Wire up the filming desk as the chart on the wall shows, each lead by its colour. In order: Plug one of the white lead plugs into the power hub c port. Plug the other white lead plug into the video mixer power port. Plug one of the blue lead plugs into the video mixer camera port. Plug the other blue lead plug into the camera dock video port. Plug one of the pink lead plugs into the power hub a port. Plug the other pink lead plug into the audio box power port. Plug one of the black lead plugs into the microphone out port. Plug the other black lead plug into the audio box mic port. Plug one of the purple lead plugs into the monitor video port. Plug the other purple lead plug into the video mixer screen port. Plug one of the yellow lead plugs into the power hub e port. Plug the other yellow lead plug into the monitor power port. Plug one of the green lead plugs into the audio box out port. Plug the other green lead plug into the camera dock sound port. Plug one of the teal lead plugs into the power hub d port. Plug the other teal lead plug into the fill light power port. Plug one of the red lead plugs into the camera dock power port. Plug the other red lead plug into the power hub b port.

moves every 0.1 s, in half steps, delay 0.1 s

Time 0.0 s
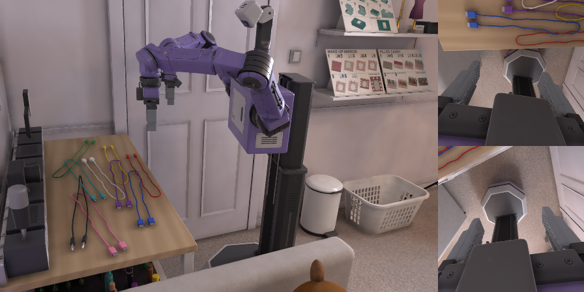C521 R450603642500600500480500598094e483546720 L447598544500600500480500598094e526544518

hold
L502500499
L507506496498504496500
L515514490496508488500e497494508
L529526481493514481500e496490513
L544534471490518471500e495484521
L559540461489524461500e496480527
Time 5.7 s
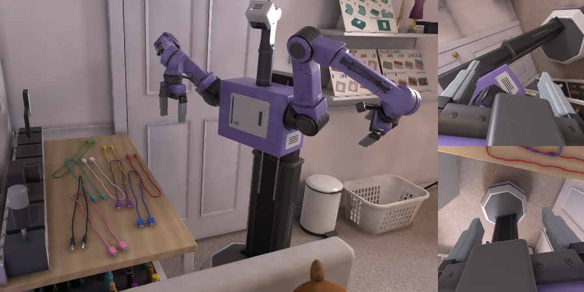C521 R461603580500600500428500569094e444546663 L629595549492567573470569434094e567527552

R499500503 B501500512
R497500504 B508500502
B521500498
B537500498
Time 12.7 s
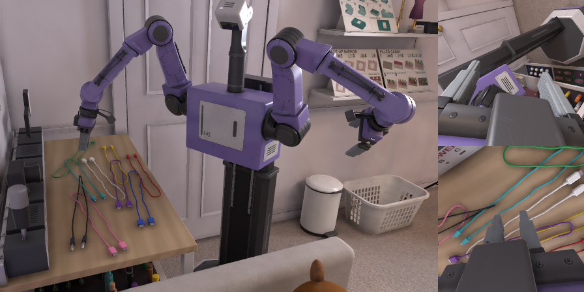C521 R374638584479598497490501600028e445526596 L607595524482567572479569430094e547527519

R481522550501554506500
R482522549501552506500
R483522551501552506500
R483522551503552505500
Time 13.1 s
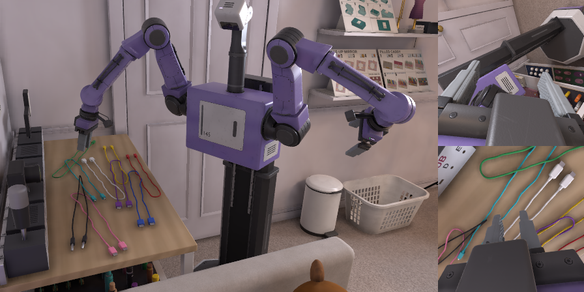C521 R371642592477597504518500598028e443529591 L607595524482567572479569430094e547527519

R483522551503552505500
R483522551503554505500
R483522551503554505500
R483522551503554505500
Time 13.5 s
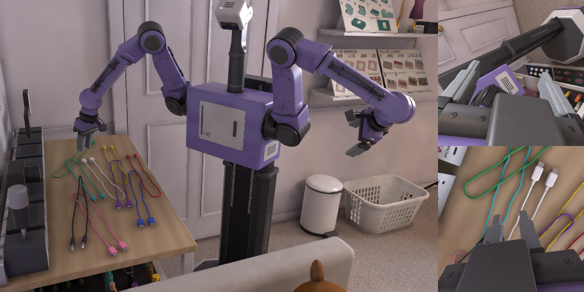C521 R369645599476596511544500590028e440532586 L607595524482567572479569430094e547527519

R483522551504552504500
R484522553504552504500
R483522551504550504500
R484522553504546504500
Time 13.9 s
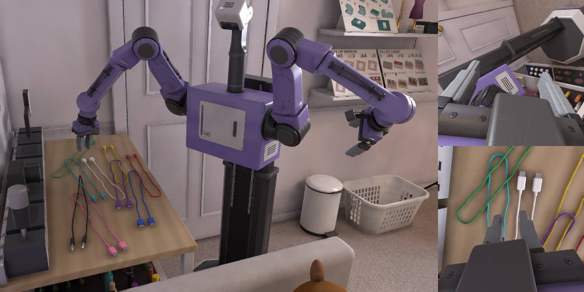C521 R366648607478596519567500574028e436537580 L607595524482567572479569430094e547527519

R484522553504538504500
R489516539
R492510524
R496504511
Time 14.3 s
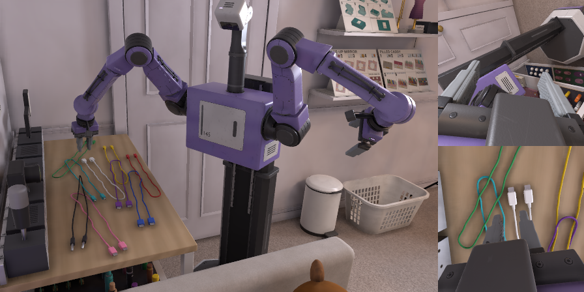C521 R364652615481595526581500558028e431542577 L607595524482567572479569430094e547527519

R500502504500502500500
hold
R500500500
hold
R498504501
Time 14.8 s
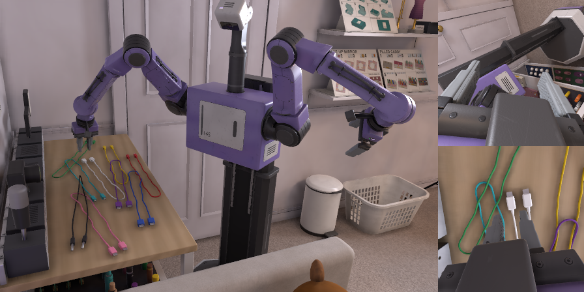C521 R363652616481595526582500557028e429543577 L607595524482567572479569430094e547527519

R496522506
R492546511
R488566517502498499500
R485576519
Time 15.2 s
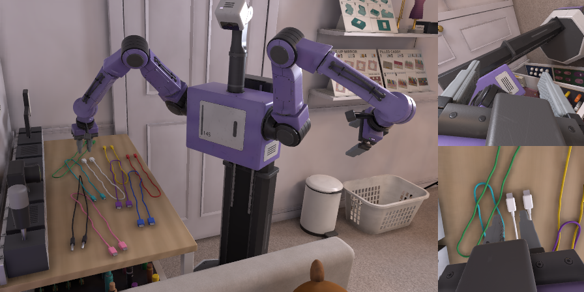C521 R363656617482595526583500557028e428544577 L607595524482567572479569430094e547527519

R487570518
R489556514
R494534510
hold
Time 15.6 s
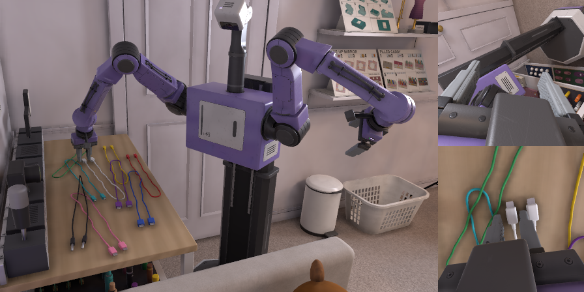C521 R361666619482595527582499557028e419549579 L607595524482567572479569430094e547527519

hold
hold
hold
R500500500500500500472
hold
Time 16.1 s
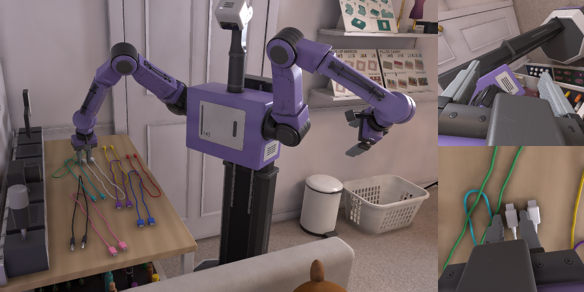C521 R360667620482595527582500557028e418550580 L607595524482567572479569430094e547527519

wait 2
R500498500
R500482500498500501500
R500464500
R500440491498492501500
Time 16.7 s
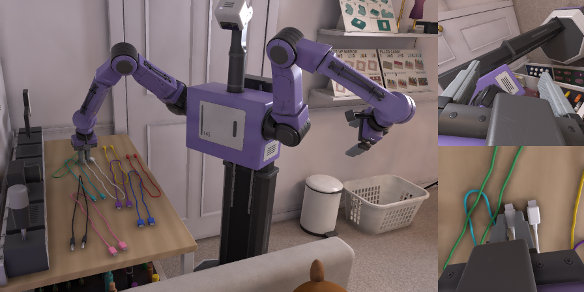C521 R360667620482595527582500557015e418550580 L607595524482567572479569430094e547527519

R498426479500482500500
R497430463500470500500
R494446449500460500500
R494468440500454500500
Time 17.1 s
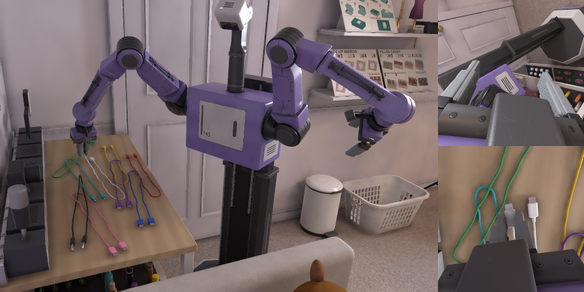C521 R360658618479595525578500563015e424544581 L607595524482567572479569430094e547527519

R493482432500450500500
R493492429500448500500
R493496428500448500500
R494498427500448500500
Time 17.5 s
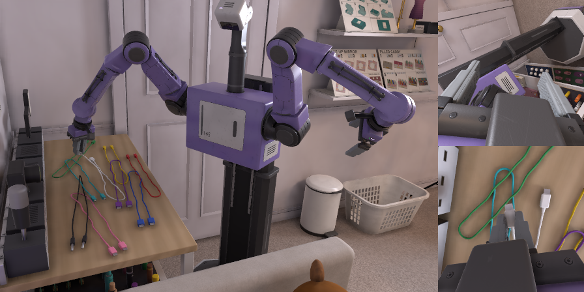C521 R359653608474595520560500580015e428540582 L607595524482567572479569430094e547527519

R494498427498448501500
R494498427498446501500
R494500427498446501500
R494500427500446500500
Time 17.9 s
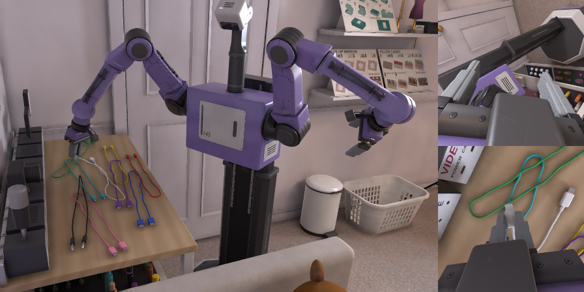C521 R358653597470595512537500593015e429538585 L607595524482567572479569430094e547527519

R495500428500448500500
R496498426500448500500
R496498426500448500500
R497498428500448500500
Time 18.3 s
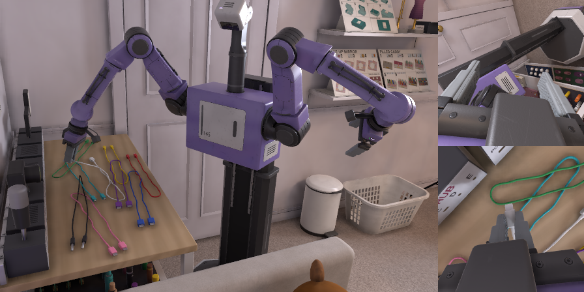C521 R358653587468595503510500599015e429536588 L607595524482567572479569430094e547527519

R497498428500448500500
R496500426498448501500
R494504427498448501500
R488516428498454501500
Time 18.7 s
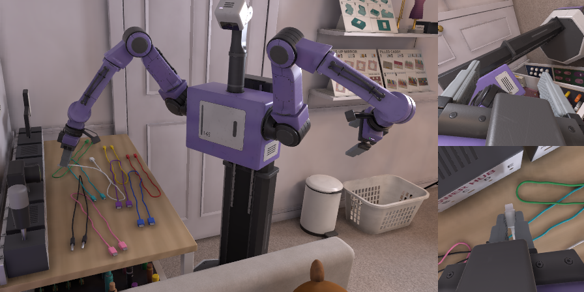C521 R357653576468595495483500599015e427536591 L607595524482567572479569430094e547527519

R484526432500460500500
R480538447499472498500
R479540463
R484530481
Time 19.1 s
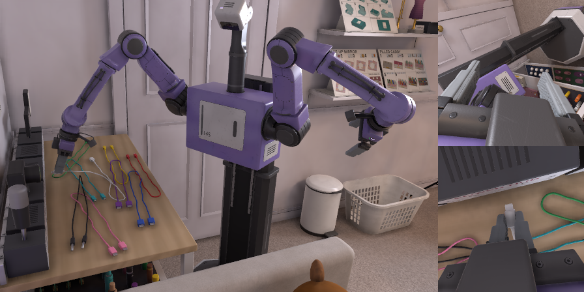C521 R355656565470595487462500592015e421540592 L607595524482567572479569430094e547527519

hold
hold
R500502500
hold
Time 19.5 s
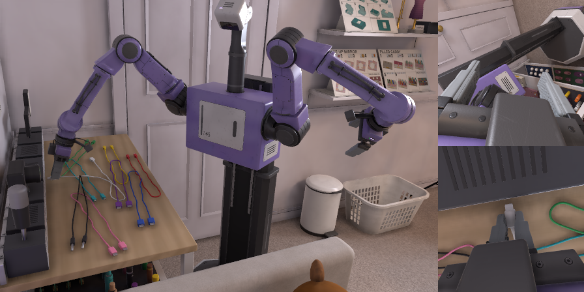C521 R353660563471595486459501591015e418543592 L607595524482567572479569430094e547527519

hold
R494500496501500502500
R488500495
R485500492
R482500491
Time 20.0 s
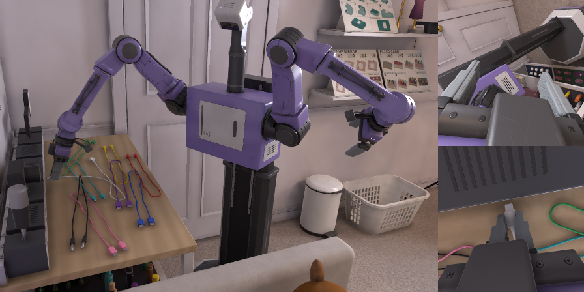C521 R352660563470595486459500591015e418543591 L607595524482567572479569430094e547527519

R480500492
R480500492
hold
R486502494501500502500
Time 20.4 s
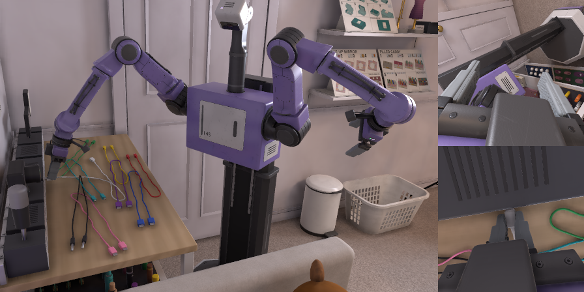C521 R350660562470595487459500591015e417544590 L607595524482567572479568430094e547527519

hold
hold
hold
R480504492
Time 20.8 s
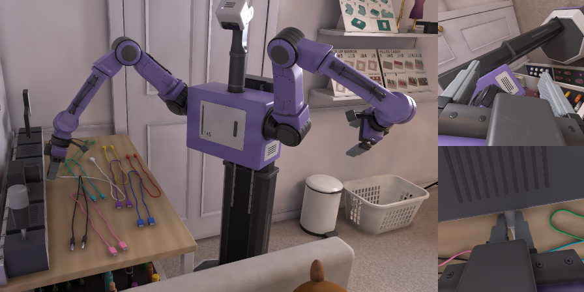C521 R350660562471595487459500591015e417545590 L607595524482567572479568430094e547527519

R472506489
R470508488
R474506488
R483504493
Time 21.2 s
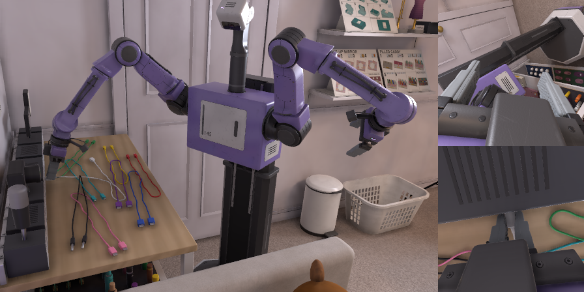C521 R350660561472595488458499591015e416546589 L608595525482567572479568430094e547527519

R498502501
R501500502
hold
hold
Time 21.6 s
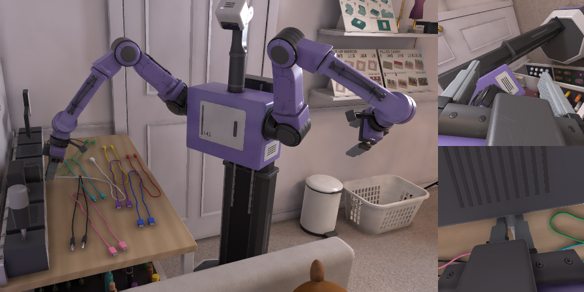C521 R349660561470595487459499591015e416545589 L607595524482567572479569430094e547527519

hold
hold
R500500500500500500513
hold
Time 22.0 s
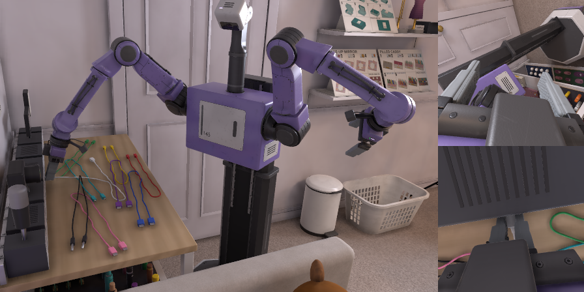C521 R349660561470594487459499591015e417545589 L607595524482567572479569430094e547527519

hold
hold
R503492501
R508478503
R515462517500506500500
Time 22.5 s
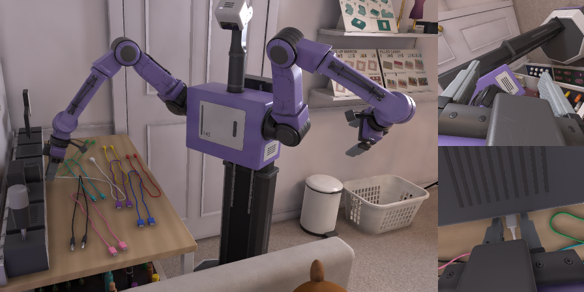C521 R349660561470595487459499591028e417545590 L607595524482567572479569430094e547527519

R525450537500514500500
R530454554500526500500
R531466565500538500500
R526480570500546500500
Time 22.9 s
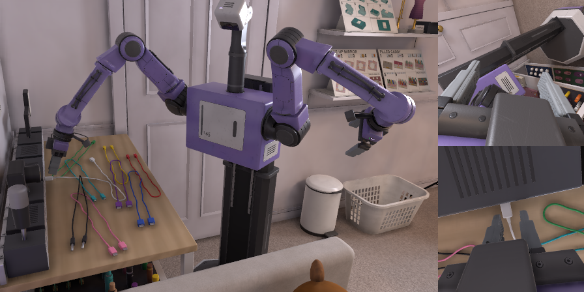C521 R352654565469594488464499593028e422540591 L607595524482567572479569430094e547527519

R524492571500552500500
R523498571500554500500
R524500573500554500500
R524500573500554500500
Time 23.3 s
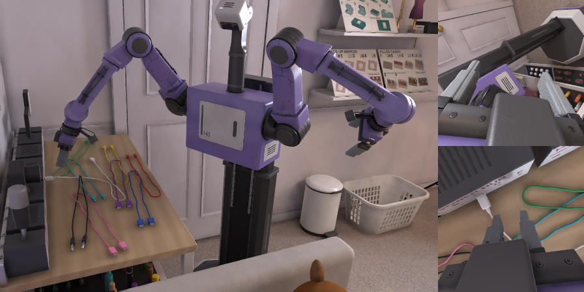C521 R356652575467594496488500599028e428536589 L607595524482567572479569430094e547527519

R523500571500554500500
R523502571500554500500
R524502571502554499500
R525502572502554499500
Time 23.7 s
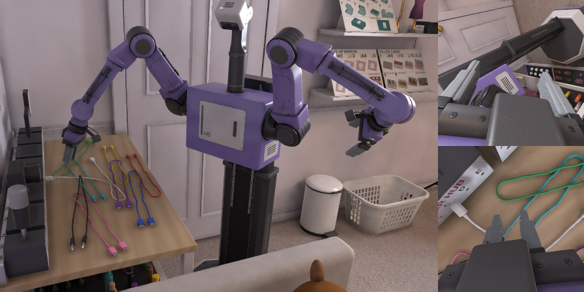C521 R359652586467594505516500599028e432536586 L607595524482567572479569430094e547527519

R525502572502554499500
R525500572500554500500e514510470
R525502572500554500500
R525500572500554500500
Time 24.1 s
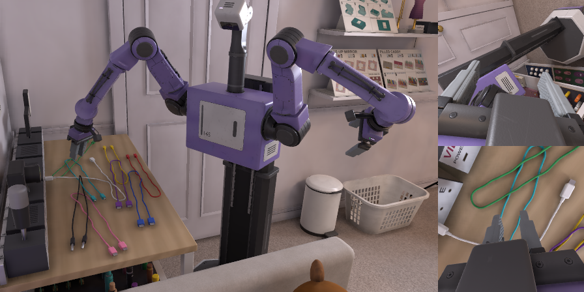C521 R363652597471595514542500591028e434537582 L607595524482567572479569430094e547527519

R527502571500554500500
R526500570500554500500
R527502571500554500500
R527502571500548500500
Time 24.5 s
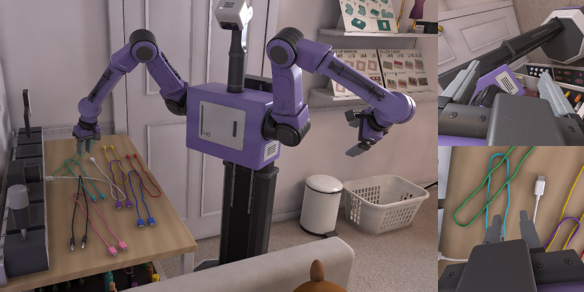C521 R367652607475595521566500576028e435538578 L607595524482567572479569430094e547527519

R526502570502538499500
R520502557502526499500
R513500538
hold
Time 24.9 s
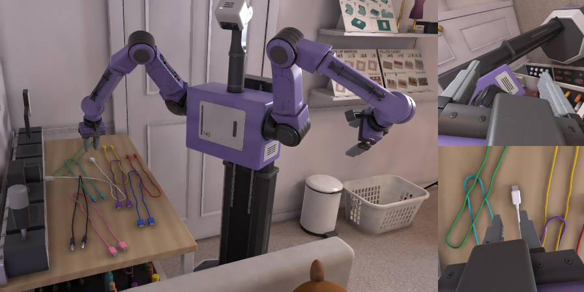C521 R370652618481595526581500559028e433540578 L607595524482567572479569430094e547527519

R504500507500502500500
hold
hold
hold
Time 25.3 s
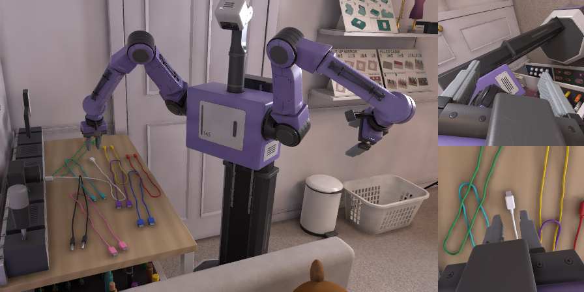C521 R371652620482595527582499557028e433540578 L607595524482567572479569430094e547527519

R495522507
R488544513
R483566520500498500500
R482576522
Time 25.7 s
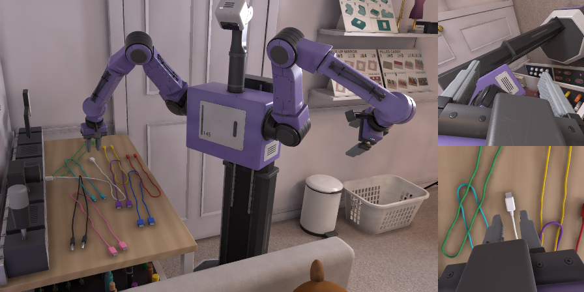C521 R371656621482595527582500557028e431540579 L607595524482567572479569430094e547527519

R484570522
R490556516
R494536510
hold
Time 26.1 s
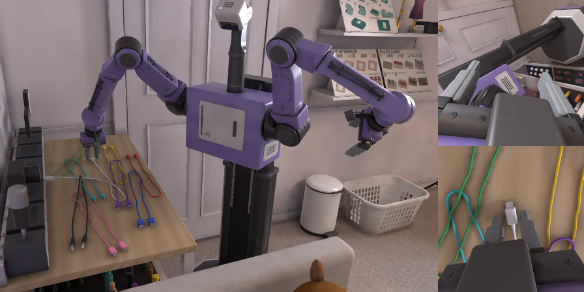C521 R368666624482595527582499557028e421545583 L607595524482567572479569430094e547527519

hold
hold
hold
hold
R500500500498500501471
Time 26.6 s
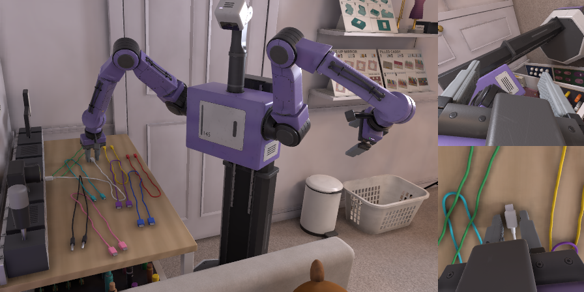C521 R368667624482595527582500558028e419547584 L607595524482567572479569430094e547527519

hold
hold
R500500500500500500500
R500490500
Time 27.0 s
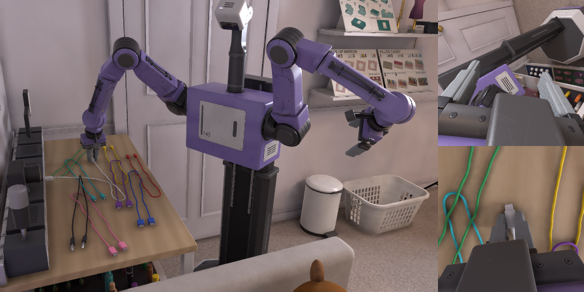C521 R368667624481595526582500558016e419546585 L607595524482567572479569430094e547527519

R496472497
R493450495500494500500
R487432488500484500500
R480430483500470500500
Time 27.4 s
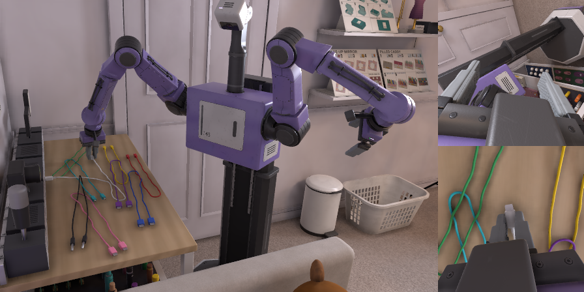C521 R367663624481595526581500558016e421545584 L607595524482567572479569430094e547527519

R475440477500460500500
R468456472500452500500
R463470467500448500500
R461480463500444500500
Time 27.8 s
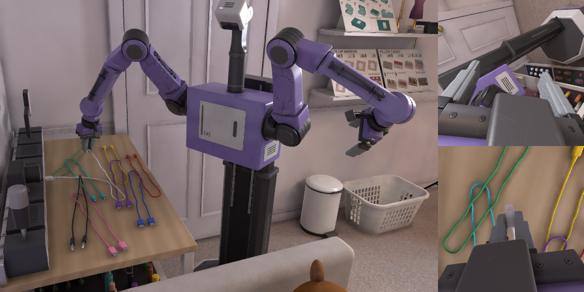C521 R364654620476595522568500573016e426539586 L607595524482567572479569430094e547527519

R460488462500444500500
R462492461500444500500
R460496460498444501500
R460498460498444501500
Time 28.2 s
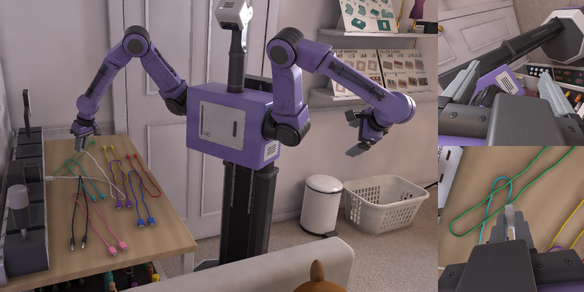C521 R358653615471595514544500590016e426536593 L607595524482567572479569430094e547527519

R460498460498444501500
R461498459500444500500
R461498459501446502500
R461500459501446502500
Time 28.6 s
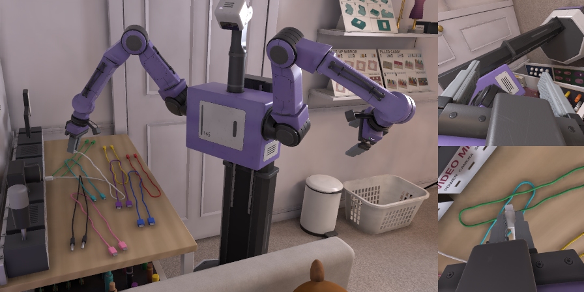C521 R352652609468595505517500599016e423535601 L607595524482567572479569430094e547527519

R461500459499446503500
R462502461498444501500
R463506463498444501500
R461512463500446500500
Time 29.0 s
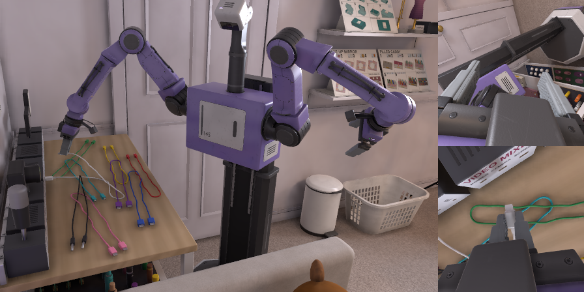C521 R346652603468595496488500599016e420537608 L607595524482567572479569430094e547527519

R459522463500448500500
R461532466500456500500
R467542474
R474538484
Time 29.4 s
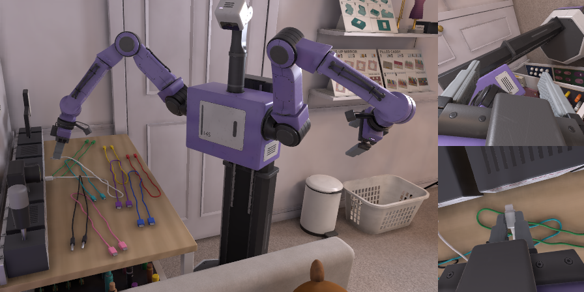C521 R341656597470595488463500593016e414541615 L607595524482567572479569430094e547527519

hold
R494512496
R499504498
hold
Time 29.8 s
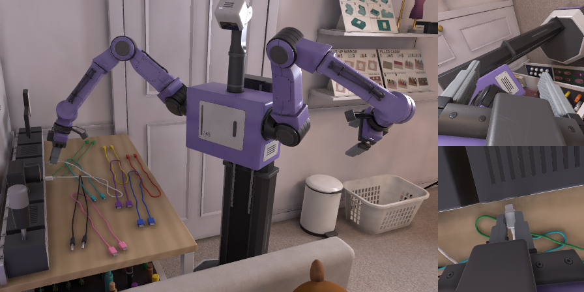C521 R338660596471595486459501591016e409546616 L607595524482567572479569430094e547527519

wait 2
R494500496500498500500
R487500493
R482500491501498502500
R480500492
